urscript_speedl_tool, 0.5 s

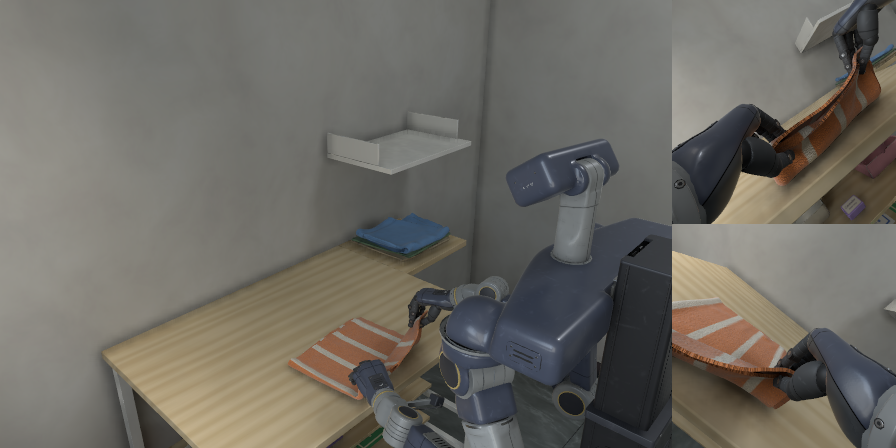R 187 844 1282, -40 90 17, -76 -43 48, 0, tips 15 37 125, 22 52 126, 2 50 125, -13 47 121, -27 49 109. L 57 884 1100, -18 69 70, 26 72 -64, 2, tips 16 -40 124, 22 -57 126, 4 -56 126, -13 -50 122, -27 -52 109. Base. Camera 1735, -1 39 92, 100 3 0

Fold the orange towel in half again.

speedl(in_tool([-0.009, 0.052, -0.019, 0.26, 0.05, 0.02]), a=5) # right
rq_move(255) # right
set_thumb([0.000, 0.000, 0.000]) # right
set_index([0.000, 0.000, 0.000]) # right
set_middle([0.000, 0.000, 0.000]) # right
set_ring([0.000, 0.000, 0.000]) # right
set_little([0.000, 0.000, 0.000]) # right
speedl(in_tool([-0.022, -0.073, -0.003, -0.36, -0.07, -0.13]), a=5) # left
rq_move(255) # left
set_thumb([0.000, -0.002, -0.001]) # left
set_index([0.000, 0.000, 0.000]) # left
set_middle([0.001, 0.003, -0.001]) # left
set_ring([0.000, 0.000, 0.000]) # left
set_little([0.000, 0.000, 0.000]) # left
set_base([0.000, 0.000, 0.000])
